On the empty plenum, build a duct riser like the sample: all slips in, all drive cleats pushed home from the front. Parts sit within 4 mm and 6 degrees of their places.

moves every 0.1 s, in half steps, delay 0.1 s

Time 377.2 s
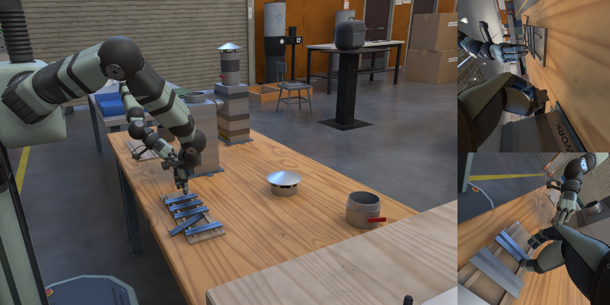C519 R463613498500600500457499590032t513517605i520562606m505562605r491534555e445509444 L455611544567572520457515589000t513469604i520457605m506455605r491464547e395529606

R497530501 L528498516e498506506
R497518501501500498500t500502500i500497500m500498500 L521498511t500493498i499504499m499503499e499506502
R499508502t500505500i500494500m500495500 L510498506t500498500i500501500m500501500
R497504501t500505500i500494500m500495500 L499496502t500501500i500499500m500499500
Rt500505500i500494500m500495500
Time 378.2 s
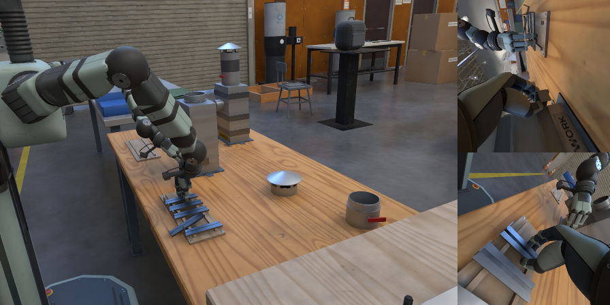C519 R463619498500600501457499590022t512521604i520555605m505556605r491534555e447514446 L461611547567572520457515589006t513472603i520454606m506452605r491464547e395530606

Ri499490497 L489470498t500504501r501501504
Rt502519494r500500498 L481470493t500501501r501501505
Rm499491497r500500498 L461484475t500499501r500501504
Rr500500498 L445500463t500498500r500501504e505508496
L456520472
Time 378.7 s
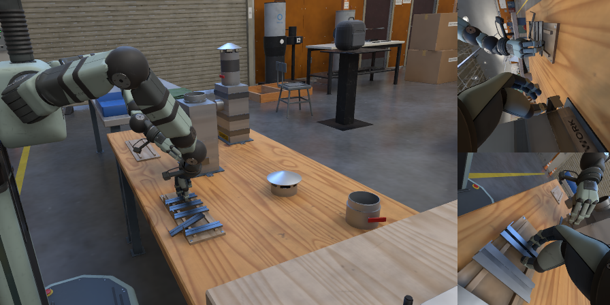C519 R463619498500600501457499590021t512523604i521555605m506556605r491534551e447514446 L455605543567572520457515589017t513476605i520447606m506447605r492466554e395524606

Rr500501498 L479532489
L496528500
L504516505
Rr500501498 L513506509
L523500512
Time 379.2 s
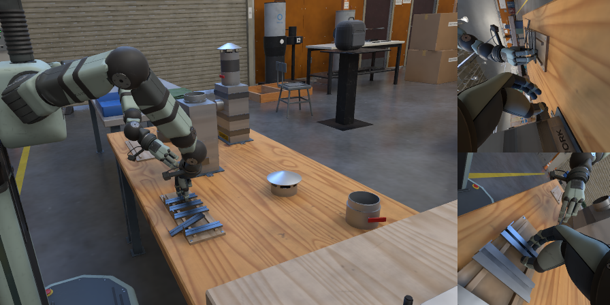C519 R463619499500600501457499590020t512522604i521555605m505556605r491535549e447514446 L452611541567572520457515589016t513475604i520446606m506447605r492467555e396530605

L530498517
L535498520
L534498517e500502500
L528498516e498506503
L519498512e500504504
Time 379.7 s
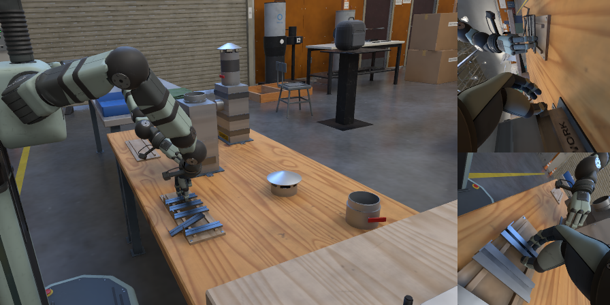C519 R463619499500600501457499590020t512522604i521555605m505556605r491535547e447514446 L461611545567572520457515589016t513475604i520446606m506447605r492467555e396530605

L512498508e502500497
Le503500495
L501500503
hold
hold
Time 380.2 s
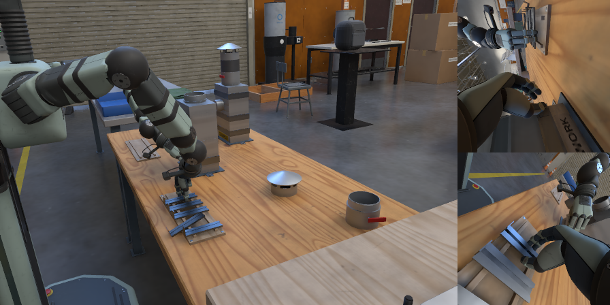C519 R463619498500600501457499590020t512522604i521555605m505556605r491535547e447514446 L464611546567572520457515589015t513475604i520446606m506447605r492467555e396530605

hold
Lt499501500
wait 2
L498498503
Lt498501501
L499498502
Rt503519494i498489497r500501499
R497488501 L492494497t498503500i500499500m500499501
R498470499 L475484491
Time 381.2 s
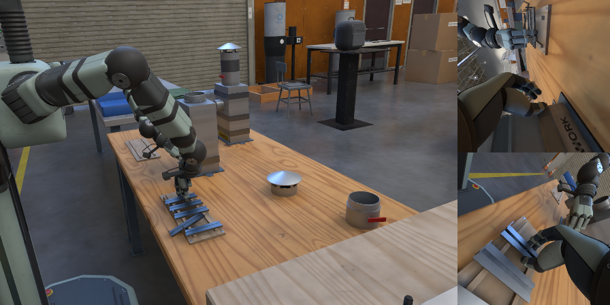C519 R463619498500600501457499590020t513522604i521555605m505556605r491536547e447514446 L464611546567572520457515589015t513474605i520446606m506447605r492467555e396530605

R497452505502500501500 L465460487496500500500
R495436516507500504500 L467432488488502497500t501500500e479464525
R493430529515502510500 L470410491483502496500e468456534
R494434543524504515500 L472400492479502496500
R493440552530506517500 L472400492473504497500
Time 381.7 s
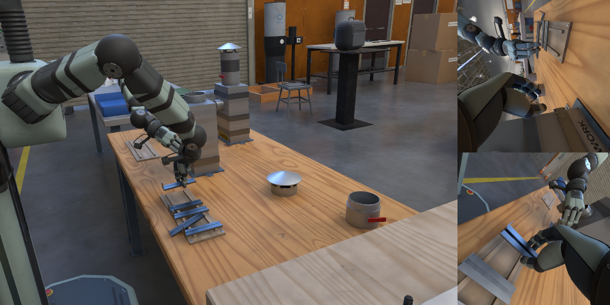C519 R463607501498600505457495590020t513522604i520555606m505556605r491536546e443508442 L458600544568572515458521588019t512477605i520446606m506445606r492467555e392521610

R493442552530506517500 L468404491467506496500
R492444554530506517500 L463418491464506493500
R491442556531506518500 L463434491464504493500
R492442554530506517500 L464448489464504493500
R492444554530506517500 L464454489464506493500e470540536
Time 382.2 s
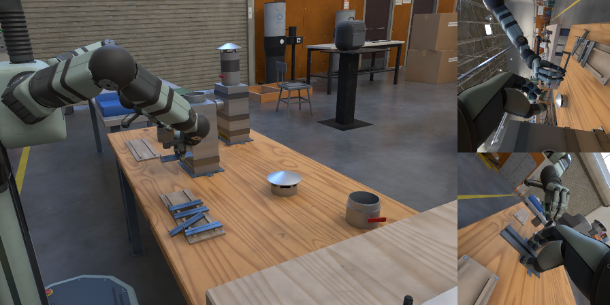C519 R460589518482592535466461586020t513522604i520555606m505555605r491536546e443514436 L449573540572569489463550578018t513476605i520446606m506445606r492467555e380515620

R492444554530504517500 L468462491468506494500
R493446552530504517500 L475472494475504494500
R493456545526506514500 L483482496486502496500
R493466533519504512500 L491490499492500497500
R493476522512502508500 L497494498496500500500
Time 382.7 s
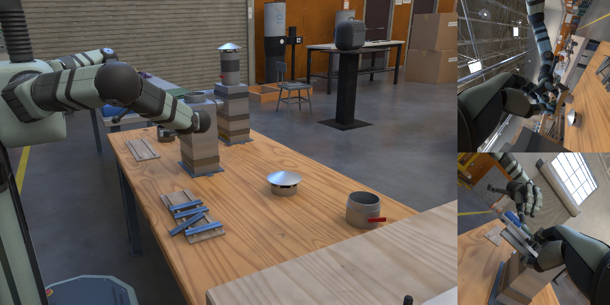C519 R458574532471576559478435573020t513522604i520555606m505555605r491536546e444522436 L442564537574560470469570564018t513476605i520446606m506445606r492467555e374523626

R495488511508502503500
R495494504
L497500501
hold
hold
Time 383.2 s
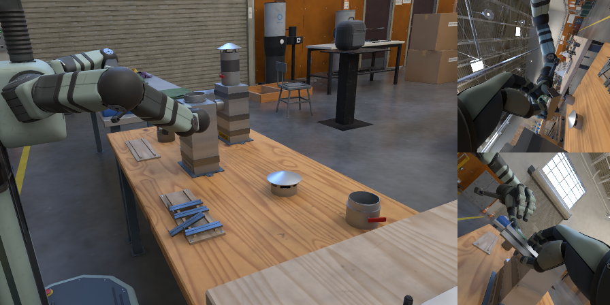C519 R458571536469571564482430569020t513522604i520555606m505555605r491536546e445524436 L442563537574560469469571563018t513476605i520446606m506445606r492467555e374524626

hold
hold
R498500499
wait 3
L504512498499500497500
L513524494499500494500
L524528489
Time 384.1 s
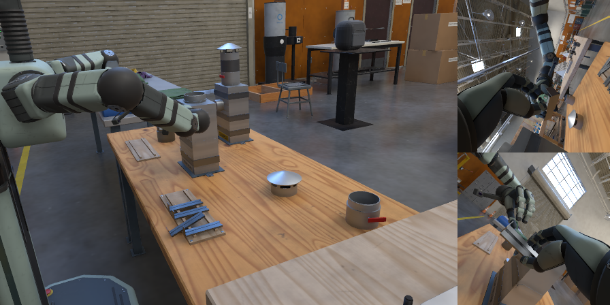C519 R458571535469571564482430569020t513522604i520555606m505555605r491536546e445524436 L443565537575559469470572563018t513476605i520446606m506445606r492467555e375525626

L529524488501500498500
L524518489
L514512493t500497500i500503500m500503500
L505506496t500493500i500506500m500506500
Rt501519494m500492497 L500502500i500506500
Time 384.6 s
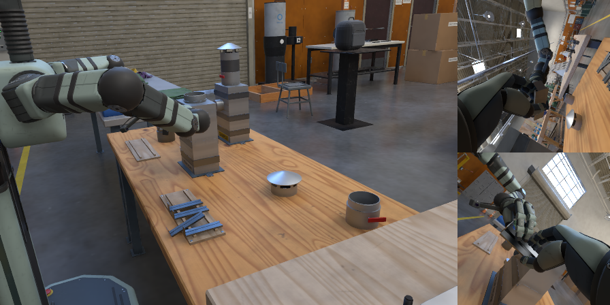C519 R458571535469571564482430569020t513522604i520555606m505555605r491536546e445524436 L449571534576558469470572563017t513476605i520446606m506446606r492467555e381530622

L499500502t500494499i500507499m500506499
Lt500494499i500507499m500506499
Lt500495500m500506500
Lt500501500i499500500m500505500
Lt500496498i499501499m499501498
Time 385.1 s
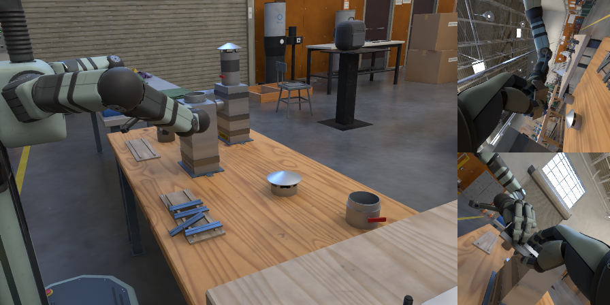C519 R458571535469571564482430569020t512522604i520555605m506556605r491536546e445524436 L449571534576558469470572563002t513469605i521454605m506454606r492467555e381531622

Lt501491496i498503498m499502497r500500498
Lt501487495i499505498m499503497
Lr500500497
Lt501490497m500505498
Lr500500498
L496498500r500500498
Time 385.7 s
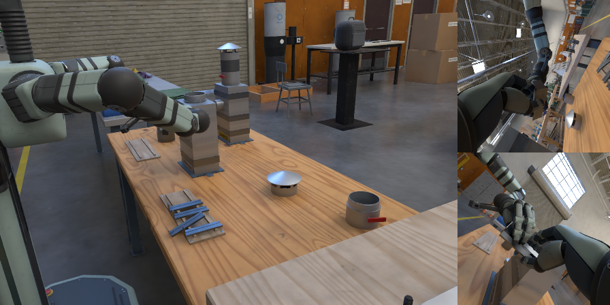C519 R458571535469571564482430569020t512522604i520555606m506556605r491536546e445524436 L449571534576558469470572563001t513468604i520455605m505454605r492466552e381531622

Lr500500498
hold
Lr500500498
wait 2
Rt501510498i499494499m500496499 Lr500499498
R498498499t499500500i500499500m500499500
Rt500499500i500501500m500501500
hold
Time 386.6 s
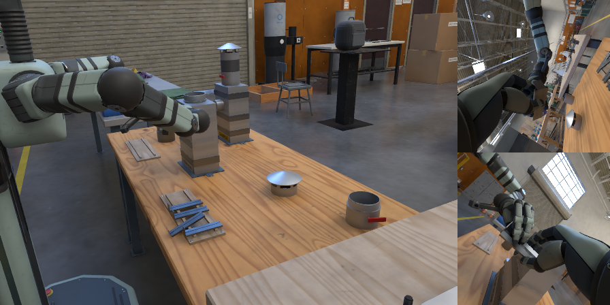C519 R458571535469571564482430569022t512521604i520555606m506556605r491536546e445524436 L449571534576558469470572563001t513468604i520455605m506454605r492466548e381531622

Rt500500499i500501500m500501500 Lr500499499
R498496499t500501500i500499500 L496500502
R502484489t500498500i500503500m500503500 L489510510
R508476477498500499500t500496500i500505500m500505500r500499503 L478522519503500499500
R511484460493498496500m500504500r500499504 L457528520511498502500
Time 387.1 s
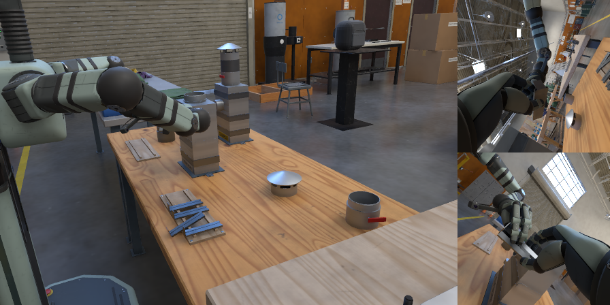C519 R459570534469571564482430569025t512520604i521557606m506558605r491536546e444523435 L448572535575558469470572563001t513468604i520455605m506454605r492465547e381531622

R515502448485496493500t500498500r500499504e483486478 L436534518517498506500
R512528441479496489500i499501499m499500500r500499505 L427540525523496508500
R507552440472496484500r500499504 L430546531528496508500
R507562440471494482500r500499504 L444550543530496509500
R509564442470494483500r500499503 L461554553530496509500
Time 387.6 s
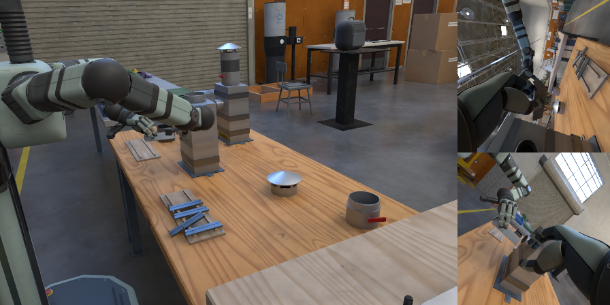C519 R462575520474582551474443578032t512517604i520561605m505561605r492535553e440518430 L432583542572567483465557574001t513468604i520455605m506454605r492465547e372533628

R509562442469494482500 L475556562531494511500
R507562440469494482500 L485558569533494512500
R507564440469494482500 L491558570533496512500e479482508
R508564439469494482500 L494556569533496512500
R508562443470494483500 L495554568531494511500
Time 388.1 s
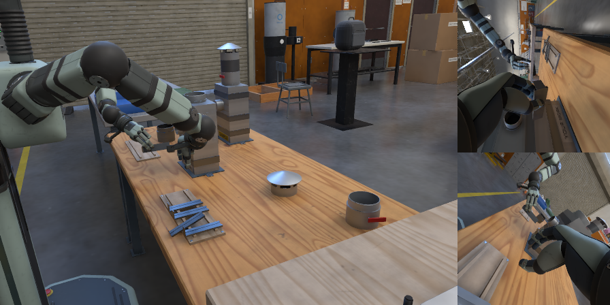C519 R466594502487596524462473589032t512517604i520562605m505561605r492534556e440510434 L426599559565575507457529585001t513468604i520455605m506454605r492465547e364529632

R507558448475496484500 L501550562528494508500
R504546457480496487500e508500517 L512538548519498507500
R502532468484496492500e507502512 L521522530510500504500
R500516481489498495500e505500510 L516508515
R500506493495500497500e503500507 L507502504
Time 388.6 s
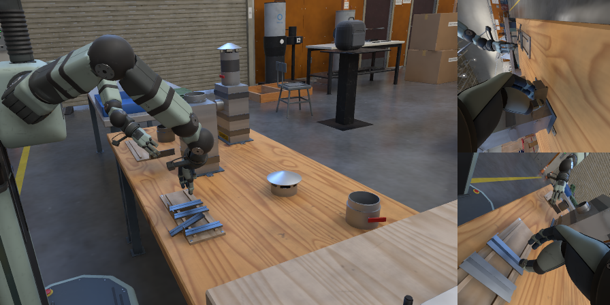C519 R468607489498600504457496590032t512517604i520562605m505561605r492534556e442508439 L427611574559577525453508588001t513468604i520455605m506454605r492465547e365527632

Re502502504
hold
hold
L508498505503504502500
L516498508505508503500
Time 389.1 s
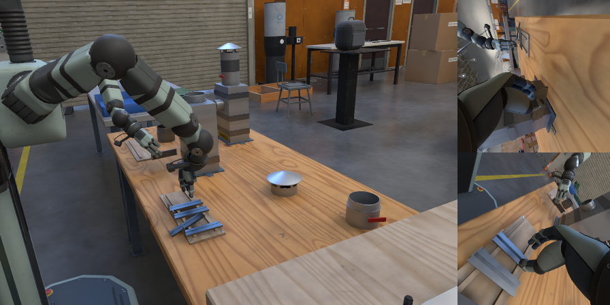C519 R468609488500600500456500590032t512517604i520562605m505561605r492534556e442508440 L429612575559577525454507588001t513468604i520455605m506454605r492465547e365527632

L513498506
L507498504
hold
hold
hold
L500500500
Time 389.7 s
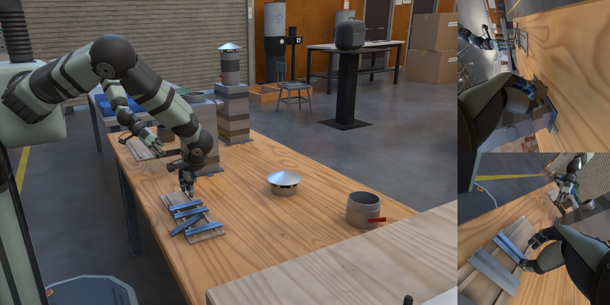C519 R468609488500600500456500590032t512517604i520562605m505561605r492534556e442508440 L432611577559577525456505590001t513468604i520455605m506454605r492465547e367524630

L504500500
L506500502501502503500
L503500502
L503498502500500500500
L502498501499500497500
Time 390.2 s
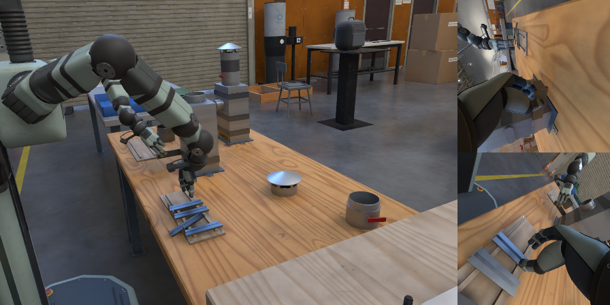C519 R468609488500600500456500590032t512517604i520562605m505561605r492534556e442508440 L434612577558578524457504590001t513468604i520455605m506454605r492465547e368523630

L503498502497502498500
L504500505
L505498503
L505498503
L507498504
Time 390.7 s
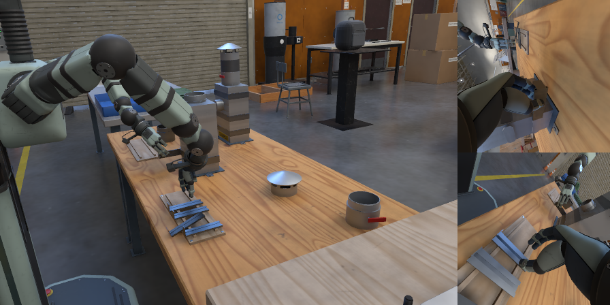C519 R468609488500600500456500590032t512517604i520562605m505561605r492534556e442508440 L435611578559577523458506590001t513468604i520455605m506454605r492465547e368523630

L507500504
L505498503
L503498502
hold
hold
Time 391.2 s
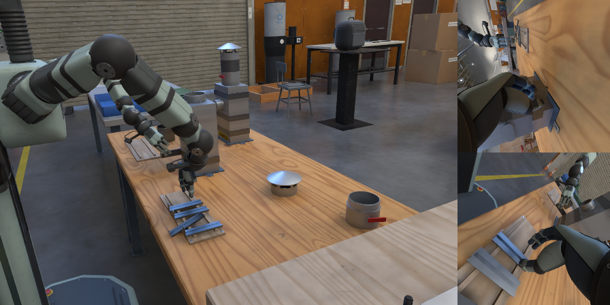C519 R468609488500600500456500590032t512517604i520562605m505561605r492534556e442508440 L437611579559577523458506590001t513468604i520455605m506454605r492465547e369523629

hold
R496512500 L507498504502500501500
R496524500 L516498508
R498534499 L522498510502498501500
R497536501 L523498512
R497530501501500498500 L521496511
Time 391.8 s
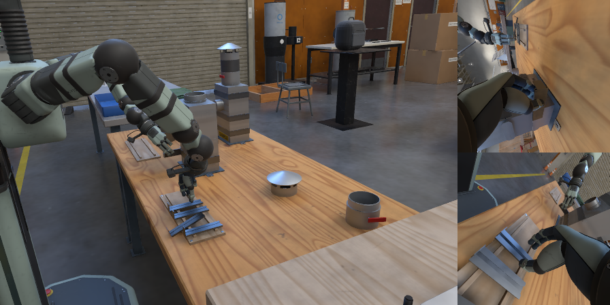C519 R468613488500600500457500590032t512517604i520562605m505561605r492534556e444511441 L440611580559578523457505590001t513468604i520455605m506454605r492465547e371522628

R496518500t500502500m500498500 L517498511t502493497m499503498r500499500
R496510500t500505500i500496500m500495500 L508498505503500499500t501497499i500501499m500501499r500499500
Lt500501500i500499500m500499500r500501500
Rt500504500m500495500 L497496501500500500500r500501500
Rt500504500i500496500m500495500 Lt500501500i500499500m500499500
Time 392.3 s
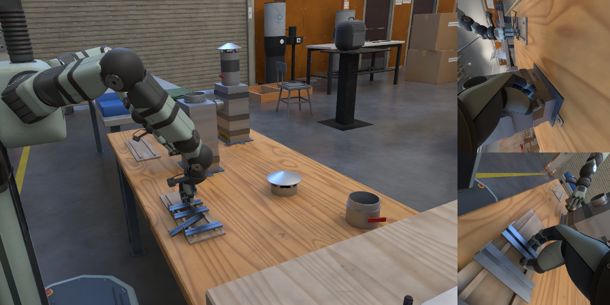C519 R468619488501600501457500590026t512520604i520559605m505558605r492534556e445515442 L445611582558577525457503590002t513469604i520454605m505453605r492464547e373521627

Rt500499500m500499500 Lt500501500i500499500m500499500
Ri500496500m500500499 L496498500t500503500i500497500m500497500
Rt500504499i501500500m500497499 L497488498t500505500i500494500m500494500r500501502e492498505
Rt501513497i500497499m500493498r500500498 L496478500r500501504
R498498499t502520494i499494498m500490497 L490470496r500502505
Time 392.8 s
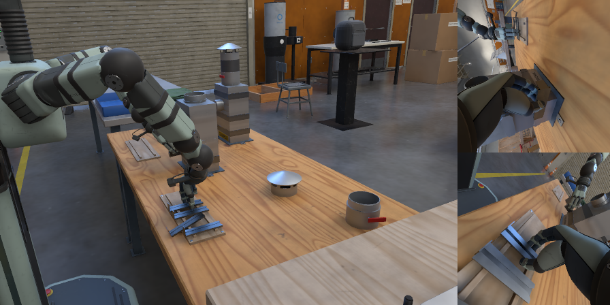C519 R468619488501600501457500590024t512519605i520556605m505556605r492534556e445515442 L445610582558578525457504590009t513472604i520451605m506450605r492465547e372521627

Rt502521494i499492498m500489496r500500497 L483470494r500501505
L467486488i500499500r500500505
Rr500500498 L453502484
Ri499491497r500500498 L446510484
Rr500500498 L448514485r500500501
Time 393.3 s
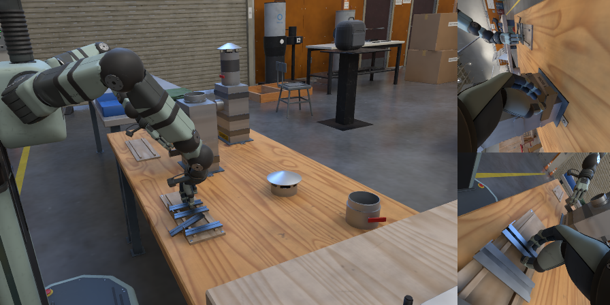C519 R468619488501600501457500590021t513523604i520556605m506555606r492534552e445515442 L438605580558577525457504590015t513475604i520447605m506447605r492466554e367517629

L463524488
Ri498492498r500500498 L481534493
L497528498
L505516503
Rr500501498 L515506507
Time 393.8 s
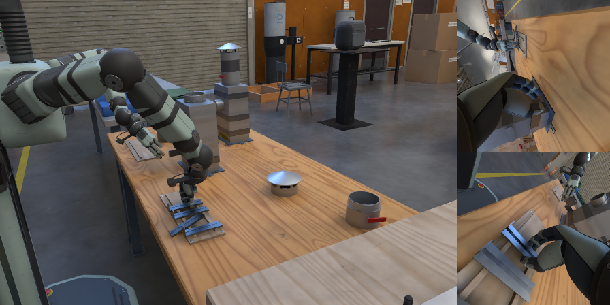C519 R468619488501600501457500590021t513522604i520556605m506555605r492534550e445515442 L430612577558578525457503590015t513475604i520447605m506447605r492466555e366524631

L523500512
L534498517
L543498522
Rm499489495r500501499 L541498521e510502495
L534498517e510502495
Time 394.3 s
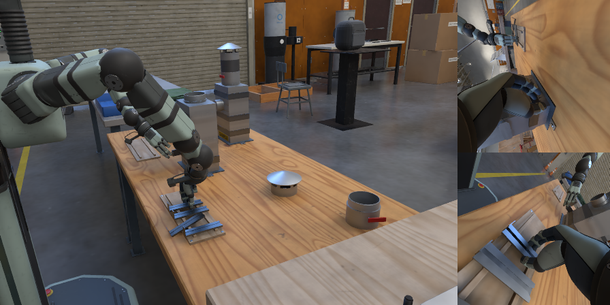C519 R468619488501600501457500590021t513522604i519556605m506555605r492535548e445515442 L438613581558577525457504590015t513475604i520447605m506447605r492466555e370523629

L523500512
L512498508
L505498503
hold
hold
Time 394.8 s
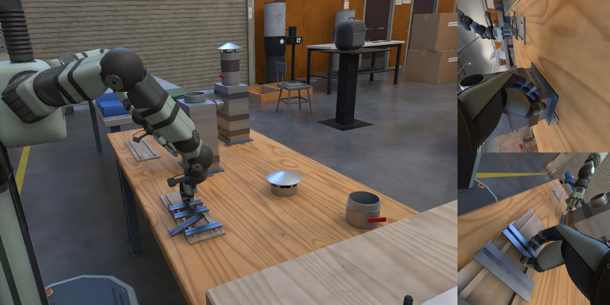C519 R468619488501600501457500590020t513522604i519556605m506555605r492536547e445515442 L445613584558578525457504590015t513475604i520447605m506447605r492466555e372523628

hold
R497482501 L483490494t500501500i500499500m500499500
R496462502 L467478481502502501500
R489444510494502498500 L462464459510506504500
R480438523487504499500 L465454440519510507500t500501500
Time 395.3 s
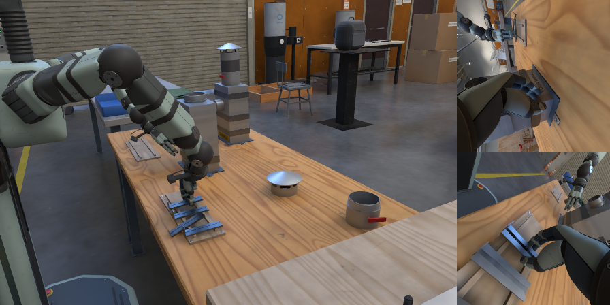C519 R468615488501600501457500590020t513522604i519556605m506555605r492536547e444512441 L441611582558578525457503590017t513475604i520446605m506446605r492466555e370521628

R469444542478506500500 L468446425526514512500
R459456557469510499500 L467444417526516514500
R455460564466512497500 L467442417529518514500
R453460562468510498500 L466442419531518515500e539400380
R452458564468510498500 L466440416531516515500
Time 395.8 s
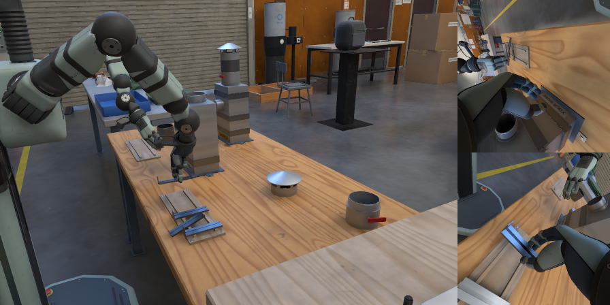C519 R459602499501598478463521591020t513522604i519556605m506555605r492536547e441495452 L433596562554577534471479593018t513476604i520446605m506446605r492466555e381498611

R452460564467510496500e483464586 L467440417529516514500
R454460565467510496500 L467440417529516514500
R455460564468512498500 L467442417529516514500
R455460564468512498500 L468444420527516513500
R454462565468510498500 L470448424526514512500
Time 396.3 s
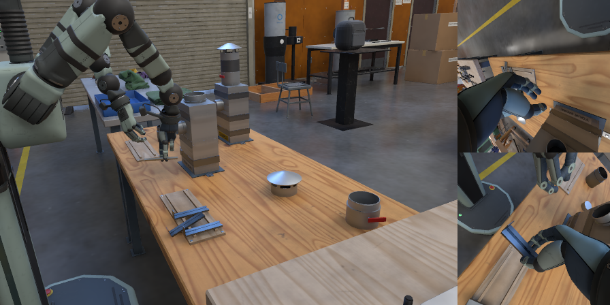C519 R447590516500586449473549583020t513522604i519556605m506555605r492536547e435485477 L424580538551572546492450586018t513476604i520446605m506446605r492466555e380476575

R457464563469510497500 L475458439520512510500
R461466558471510498500t500519494i500492498r500501500 L481468455515510507500e494496465
R466474545477508499500 L489482476510506504500e508506491
R474482533484506499500 L496492491503502502500e511508502
R485488519491502499500 L499498494
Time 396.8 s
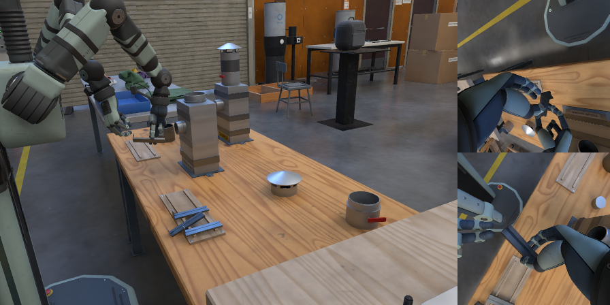C519 R435581530496569427481571568020t513522604i520556605m506555605r492536547e424483499 L418570524551567553505436576018t513476604i520446605m506446605r492466555e375471560

R493494507
hold
R498498499500502500500
hold
hold
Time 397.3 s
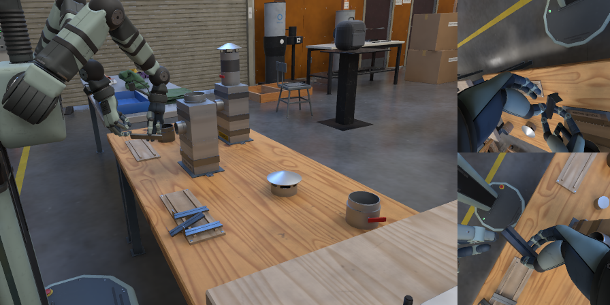C519 R433579533495566425482573565020t512522604i520556605m506555605r492536547e422483503 L418569523551568553505436576018t513476604i520446605m506446605r492466555e376472560

hold
hold
L501512506499498494500
L507526514496494491500
L516530520497496493500
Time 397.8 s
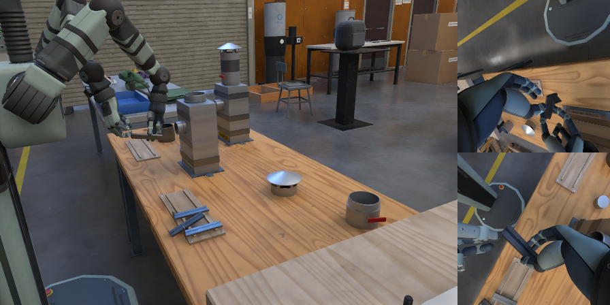C519 R434579533494566425482573565020t512522604i520556605m506555605r492536547e422483502 L419571524551567553504436577018t513476604i520446605m506446605r492466555e376472560

L519528522
L516522520
L509514513t500499500m500502500
L504506505t500495500i500504500m500505500
L500502500
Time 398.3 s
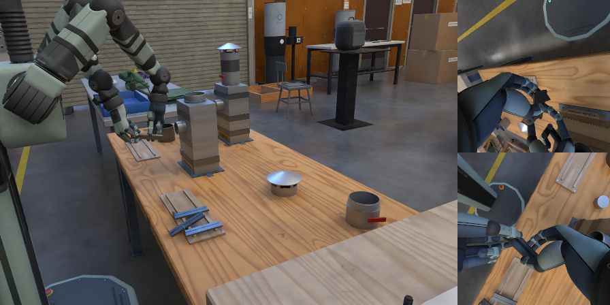C519 R434579533494566425482573565020t512522604i520556605m506555605r492536547e422483502 L423578529552566554500437578017t513476604i520446605m506446605r492466555e381476561

Lm500505500
L497500501t500496500i500504500m500505500
Lt500496500i500504500m500505500
Lt500496500m500505500
Lt500496500i499504500m500505500
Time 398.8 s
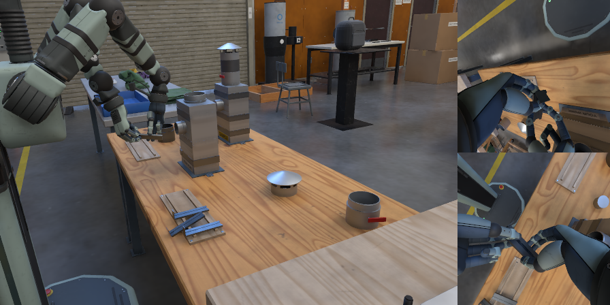C519 R434579533494566425482573565020t512522604i520556605m506555605r492536547e422483502 L424578529552566553501437578004t513470605i520452605m506454606r492466555e381476561

Lt500501500i500504500m500500499
Li500504500
Lt500497499i500502500m499503499
Lt501491498m499506499r500500499
Lt501486496i499502499m499507498r500500498
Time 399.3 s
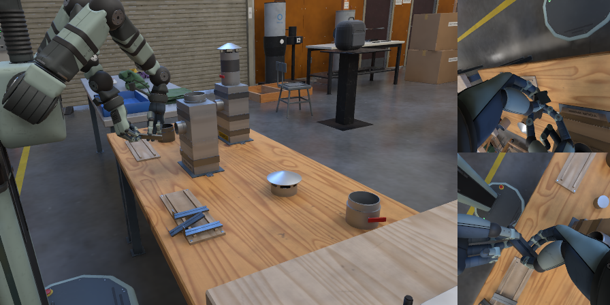C519 R434579533494566425482573565020t512522604i520556605m506555605r492536547e422483502 L424578529552566553501437578002t513470605i520456605m505455605r492466555e381476561

Lt501486496i498503498m499507497
Li498504498m500508496r500500497
Lm500508496
Rt502519494 Li499505498r500500498
Lr500500498
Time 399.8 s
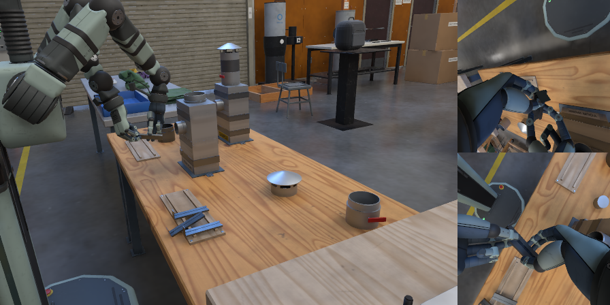C519 R434579533494566425482573565020t512522604i520556605m506555605r492536547e422483503 L424578529552566553501437578000t513468605i519455605m506456606r492466552e381476561

Rt501514496i499494498m499491497
Rt500505499i500498499m500497499 Lr500500498
R497498501t499500500i500501500m500501500
Rt500499500 Li499504498r500499498
Ri500501500m500501500
R498498499t500499500i500501500
R499496502t500499500i500501500m500501500 L498500499
